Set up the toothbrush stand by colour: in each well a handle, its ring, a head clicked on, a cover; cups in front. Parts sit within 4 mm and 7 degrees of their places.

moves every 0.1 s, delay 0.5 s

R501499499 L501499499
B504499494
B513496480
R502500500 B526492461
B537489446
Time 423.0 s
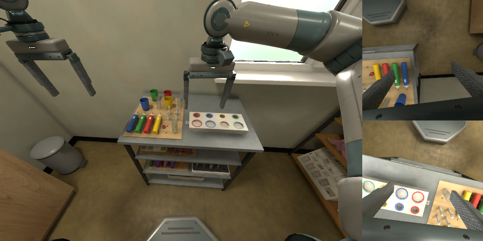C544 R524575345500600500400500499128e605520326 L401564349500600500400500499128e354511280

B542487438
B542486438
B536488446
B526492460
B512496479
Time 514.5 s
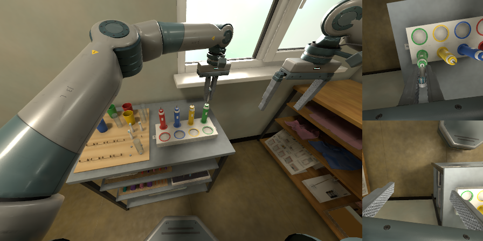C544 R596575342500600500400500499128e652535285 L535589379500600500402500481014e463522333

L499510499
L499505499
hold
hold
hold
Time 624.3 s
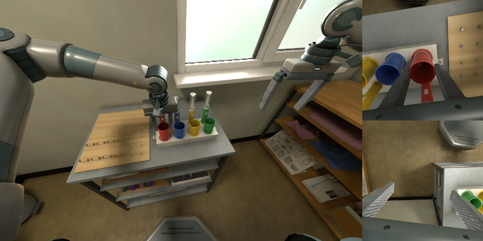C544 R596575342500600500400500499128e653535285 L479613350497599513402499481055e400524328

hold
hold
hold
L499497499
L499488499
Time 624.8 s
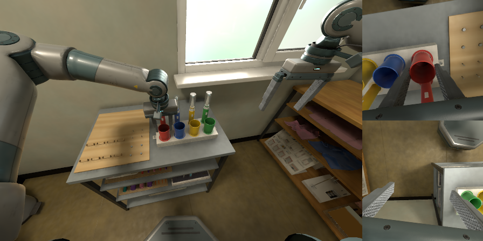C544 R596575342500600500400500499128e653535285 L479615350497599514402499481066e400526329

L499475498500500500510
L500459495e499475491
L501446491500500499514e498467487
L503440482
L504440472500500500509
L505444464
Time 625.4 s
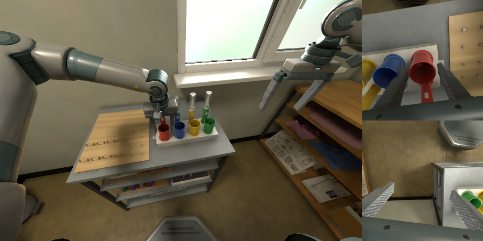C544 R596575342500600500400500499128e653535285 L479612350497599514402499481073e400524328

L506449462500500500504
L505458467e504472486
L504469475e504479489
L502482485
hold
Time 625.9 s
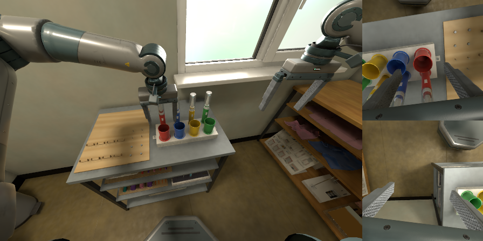C544 R596575342500600500400500499128e653535285 L481592344497599514402500481096e400510322

L499497497
hold
hold
hold
hold
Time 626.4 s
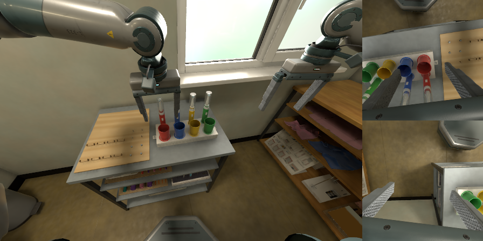C544 R596575342500600500400500499128e653535285 L483577334497599514402500481100e400501317

hold
hold
hold
L499500499
hold
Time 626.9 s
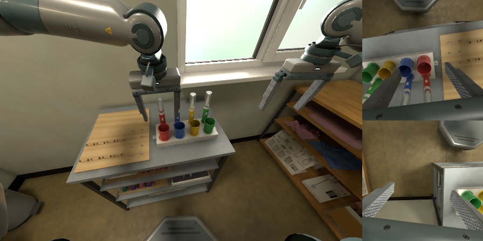C544 R596575342500600500400500499128e653535285 L483577333497599514402500481100e400501317

hold
hold
hold
hold
hold
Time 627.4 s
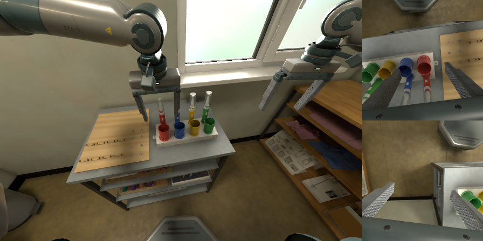C544 R596575342500600500400500499128e653535285 L483577333497599514402500481100e400501317

done
